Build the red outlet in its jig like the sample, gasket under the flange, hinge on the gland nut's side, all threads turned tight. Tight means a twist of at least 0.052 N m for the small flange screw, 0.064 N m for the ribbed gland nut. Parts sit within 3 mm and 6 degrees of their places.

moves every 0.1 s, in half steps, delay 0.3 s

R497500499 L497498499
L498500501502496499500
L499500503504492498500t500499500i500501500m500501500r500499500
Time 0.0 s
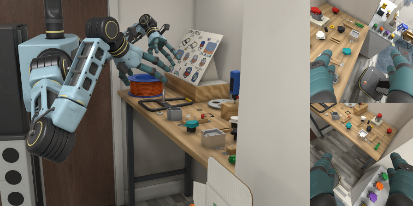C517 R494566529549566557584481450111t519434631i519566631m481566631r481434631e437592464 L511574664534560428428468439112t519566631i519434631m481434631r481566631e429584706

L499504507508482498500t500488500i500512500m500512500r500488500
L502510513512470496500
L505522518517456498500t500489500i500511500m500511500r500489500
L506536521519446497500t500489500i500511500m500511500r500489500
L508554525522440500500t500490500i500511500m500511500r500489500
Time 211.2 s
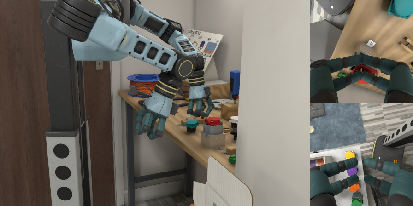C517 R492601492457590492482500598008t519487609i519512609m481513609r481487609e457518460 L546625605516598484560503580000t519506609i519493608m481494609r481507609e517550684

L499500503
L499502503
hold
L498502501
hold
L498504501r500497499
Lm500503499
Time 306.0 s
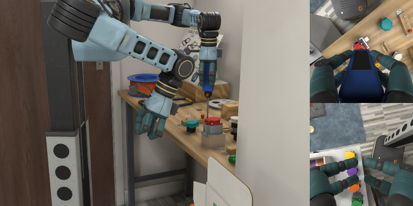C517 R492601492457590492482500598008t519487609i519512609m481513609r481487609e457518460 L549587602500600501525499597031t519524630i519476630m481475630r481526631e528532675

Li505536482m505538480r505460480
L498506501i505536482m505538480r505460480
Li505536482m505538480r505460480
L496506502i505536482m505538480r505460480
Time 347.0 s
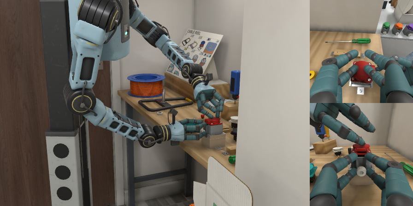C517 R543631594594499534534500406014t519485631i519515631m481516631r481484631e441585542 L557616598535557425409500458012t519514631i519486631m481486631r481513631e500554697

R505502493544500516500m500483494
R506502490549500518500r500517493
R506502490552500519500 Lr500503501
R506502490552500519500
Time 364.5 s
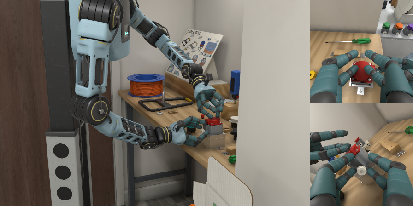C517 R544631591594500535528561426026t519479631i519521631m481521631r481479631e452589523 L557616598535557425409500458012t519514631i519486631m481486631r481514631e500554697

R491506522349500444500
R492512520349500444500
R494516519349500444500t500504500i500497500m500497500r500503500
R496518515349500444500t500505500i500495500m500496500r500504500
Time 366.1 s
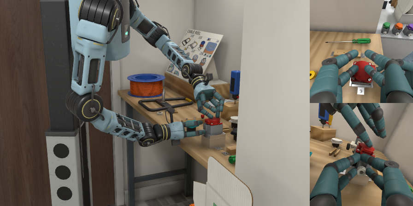C517 R543630595594500535534477409000t519492628i519505626m481516630r481484630e446588531 L557616598535557425409500458012t519514631i519486631m481486631r481514631e500554697

R507516479653500555500t500506498i500491496m500485494r500515494
R504520482651500556500t500503499i500494498m500488496r500511496
R504522487649500555500t500495502i500504502m500496499r500503499
R502518490616500544500t500488503i500514504m500503500r500497500
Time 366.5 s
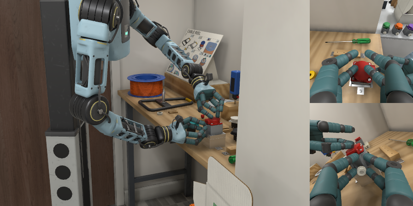C517 R544631592594500535530550419007t519488629i519512629m481517631r481483631e451589524 L557616598535557425409500458012t519514631i519486631m481486631r481514631e500554697

Rt500489503i500514504m500505501r500495501
hold
R499502498512500505500t500497500
Rm500501500
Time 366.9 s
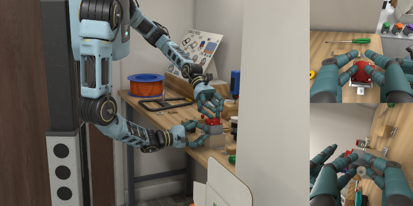C517 R545634590594500535506599485013t519484630i519513630m481518631r481482631e457589520 L557616598535557425409500458012t519514631i519486631m481486631r481514631e500554697

hold
hold
R498492501455500482500
R497486504410500467500
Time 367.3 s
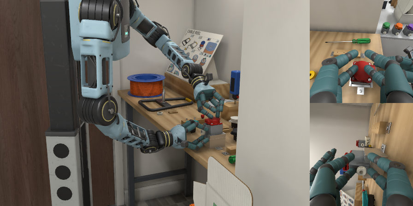C517 R545635589594500535502600493024t519479631i519520631m481521631r481479631e458589520 L557616598535557425409500458012t519514631i519486631m481486631r481514631e500554697

R495480507371500453500
R494478510357500447500
R491482513351500445500
R491486518349500444500
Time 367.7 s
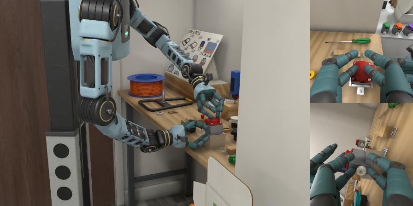C517 R545633590594500535511594469025t519479631i519520631m481521631r481479631e457589520 L557616598535557425409500458012t519514631i519486631m481486631r481514631e500554697

R492492520349500444500
R491496522349500444500
R491502522349500444500 Lr500505501
R491506522349500444500
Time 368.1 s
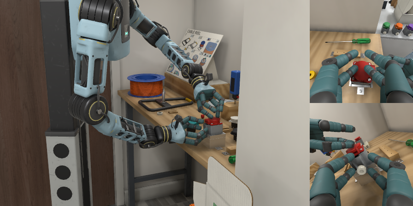C517 R544631592594500535532539414025t519479631i519520631m481521631r481479631e450589524 L557616598535557425409500458012t519514631i519486631m481486631r481514631e500554697

R494512519347500445500 Lm500501500
R495516516347500445500t500504500i500495500m500495500r500506500
R496520513347500445500
R498520510363500451500t500504500i500495500m500495500
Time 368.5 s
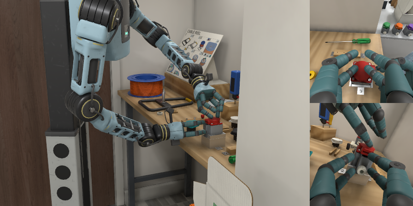C517 R542631596594500535531456416025t519479631i519520631m481521631r481479631e446588532 L557616598535557425409500458012t519514631i519486631m481486631r481514631e500554697

R500510504437500478500t500499500i500499499m500499499r500502499 Lr500504502
R501496497525500510500t500504499i500493497m500492497r500509497
R504484491597500536500t500509496i500485493m500484493r500517493
R504480487634500549500t500515494i500478490m500476489r500525489 Lm500500501
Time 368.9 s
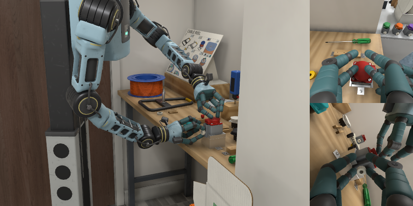C517 R542634598594500535510404473016t519483631i519516631m481518631r481483632e444587539 L557616598535557425409500458012t519514631i519486631m481486631r481515631e500554697

R506482481648500553500t500513494i500480490m500474488r500526487
R507486479652500553500t500507497i500489495m500476489r500524488
R508490476653500555500t500501500i500499500m500485494r500516494 Lm500499500
R508496476653500555500t500493502i500509503m500495498r500506498
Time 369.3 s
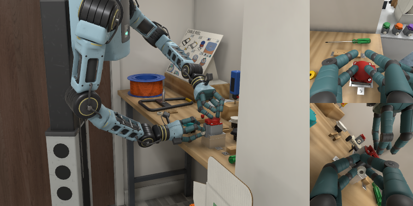C517 R542632597594501535524427437000t519491627i519503626m481516630r481484631e444587537 L557616598535557425409500458012t519514631i519486631m481486631r481514631e500554697

R509502473651500556500t500492503i500511504m500497499r500504499
R508506476651500556500i500509503 Lr500504502
R508512476651500556500t500501500i500499500m500489497r500511496 Lr500504502
R507516479651500556500t500507498i500491497m500485495r500515494
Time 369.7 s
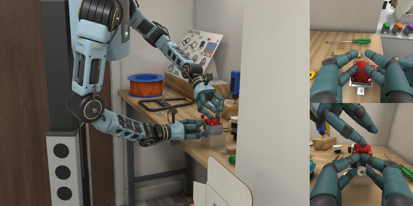C517 R543630594594500535535503406001t519488629i519506627m481517631r481484631e447588529 L557616598535557425409500458012t519514631i519486631m481486631r481514631e500554697

R505520484651500556500t500504498i500495498m500489496r500510496
R503522487638500551500t500496501i500506502m500498499r500501499
R501510493564502524500t500490503i500514504m500504500r500496500
R497496499476502492500i500514503m500504500r500495500
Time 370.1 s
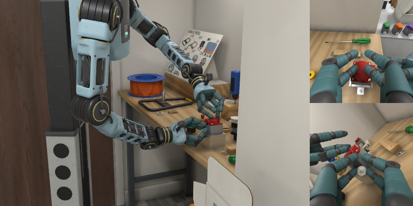C517 R545632591594500535522577441002t519488629i519507628m481517631r481484631e453589523 L557616598535557425409500458012t519514631i519486631m481486631r481514631e500554697

R496484504404500466500t500495501i500509502m500504500r500495500
R492480511366500451500r500497500
R492482515354500446500m500501500r500499500
R491486518349500444500
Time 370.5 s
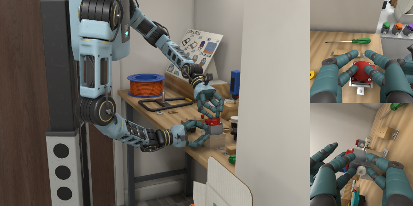C517 R545633590594500535512594467021t519480631i519518631m481520631r481480631e456589521 L557616598534557425409500458012t519514631i519486631m481486631r481514631e500554697

R492492520349500444500
R490496521349500444500
R491502522349500444500
R491506522349500444500
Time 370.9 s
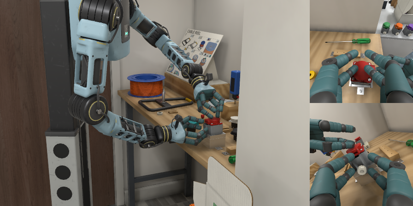C517 R544630592594500535532539414025t519479631i519520631m481521631r481478631e450589524 L557616598535557425409500458012t519514631i519486631m481486631r481514631e500554697

R492512520349500444500
R495516516347500445500t500505500i500495500m500495500r500505500
R497520513347500445500 Lm500501500
R498522510363500451500t500505500i500495500r500505500
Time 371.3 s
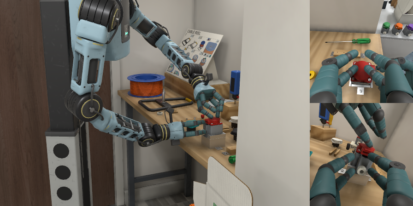C517 R542631596594500535531456416025t519479631i519520631m481521631r481478631e446588532 L557616598535557425409500458012t519514631i519486631m481486631r481514631e500554697

R500510504437500478500t500501500i500499500m500499500r500501500
R502496499525500510500t500504498i500493497m500493497r500507497 Lr500505501
R504484491597500536500t500508496i500486494m500486494r500514494
R506480486634500549500t500511495i500482492m500481492r500519492
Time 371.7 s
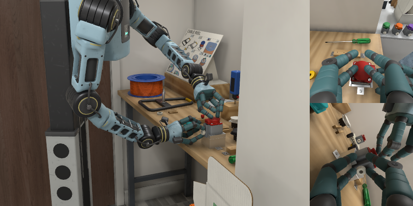C517 R542633598594500535512407466016t519484631i519516631m481518631r481481631e444587539 L557616598535557425409500458012t519514631i519486631m481486631r481514631e500554697

R506482481648500553500t500509496i500485493m500481492r500520492
R507486479651500556500m500481492r500520492
R508492476653500555500t500499500i500501500m500490496r500511496
R508496476653500555500t500494503i500509504m500498500r500503500 Lr500504502
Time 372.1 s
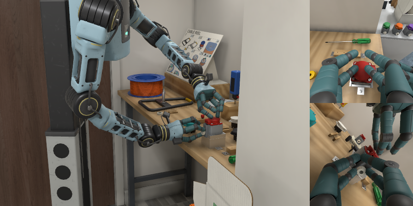C517 R542632597594500535521420444000t519491628i519505627m481516630r481483630e444587537 L557616598535557425409500458012t519514631i519486631m481486631r481515631e500554697

R508502476653500555500r500503499
R508506476651500556500t500497501i500504501m500494498r500506498 Lm500499500r500503502
R507512479651500556500t500505498i500493497m500486495r500513495
R508516480651500556500t500508497i500489495m500483493r500516494
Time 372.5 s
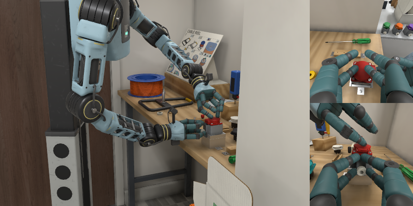C517 R544630594594500535535503406002t519489629i519507628m481517631r481483631e447588529 L557616598535557425409500458012t519514631i519486631m481486631r481515631e500554697

R505520484651500556500t500503499i500495498m500488496r500511496
R503522487637500549500t500493502i500508503m500497499r500502499
R499510494564500524500t500488503i500516504m500504500r500496500
R497496499476500492500i500515504r500495501
